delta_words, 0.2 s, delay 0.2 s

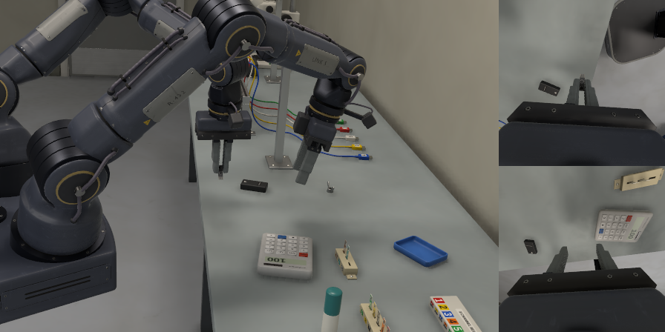R 137 531 1259, -26 97 0, 2 1 -100, 55. L -24 572 1357, -1 100 7, -98 0 -20, 9. Base. Camera 663, 3 39 92, 100 -7 0

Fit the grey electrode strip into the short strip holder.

R right 22 up 27 near 59 ccw 4 tipright 6 L right 11 up 4 near 33 tipaway 11 cw 17 tipleft 1 close 3
